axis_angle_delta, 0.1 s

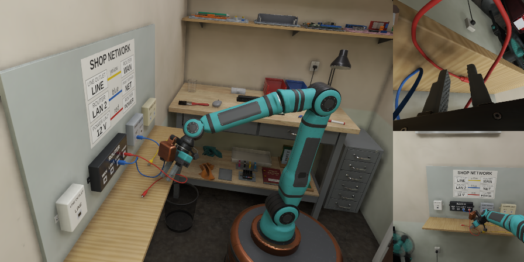R 613 238 35, 39 53 -76, -81 59 0, 26. Camera 411 1151 713, 9 -89 -44, -99 -13 7

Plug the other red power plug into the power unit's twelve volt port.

position: 3.1 3.8 0.1; rotation: 0.00 0.02 1.00 5.3
